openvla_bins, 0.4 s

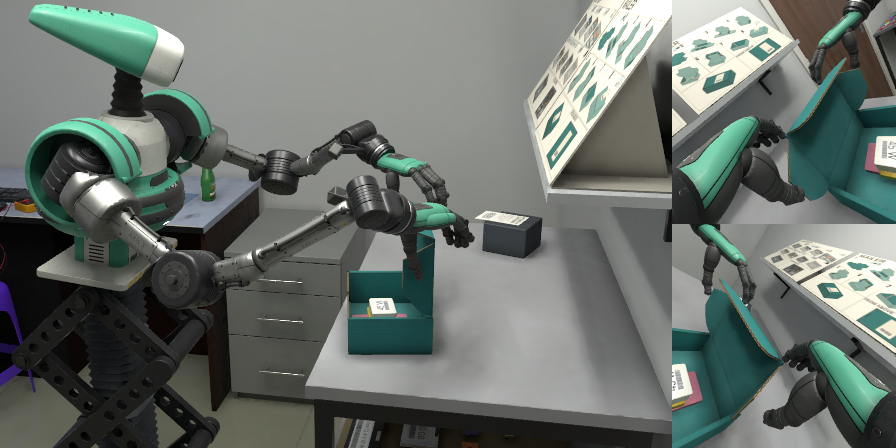R 170 54 1283, 33 78 54, 67 -59 45, 78, tips 15 0 124, 21 94 126, 4 93 125, -12 94 122, -28 95 107. L 166 -26 1529, 31 95 -2, -65 23 72, 79, tips 14 1 125, 21 -93 126, 4 -94 126, -12 -94 122, -28 -94 107. Base. Camera 636, -1 -95 -30

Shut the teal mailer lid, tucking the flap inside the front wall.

126 127 134 128 123 127 208 128 128 128 128 128 128 128 128 128 128 128 128 128 128 128 128 131 122 128 128 128 207 128 127 128 128 128 128 128 128 128 128 128 128 128 128 128 128 128 128
